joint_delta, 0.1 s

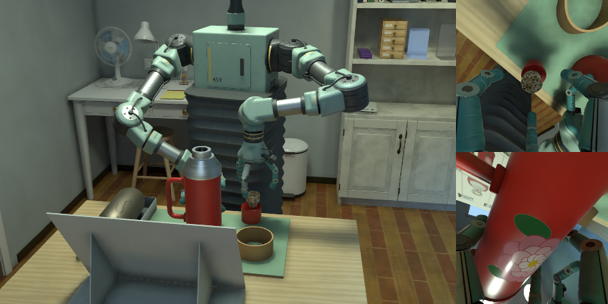R joints 63 11 -126 98 -21 -89 59, 515 93 125, 83 56 0, -56 83 -1, 107, tips 0 -82 144, 37 34 146, -40 34 148. L joints 83 44 -102 123 -132 95 48, 397 186 128, 0 0 -100, 100 -8 0, 105, tips 0 60 146, 52 -30 146, -52 -30 146. Torso joints 441. Base. Camera 1710 600 778, -87 -33 -36, -35 94 -1

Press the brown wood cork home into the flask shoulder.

R500500500500499501502485t500556502i479461488m515464492 L476496492489480483506483t500495500i489506500m511506500 B500500500
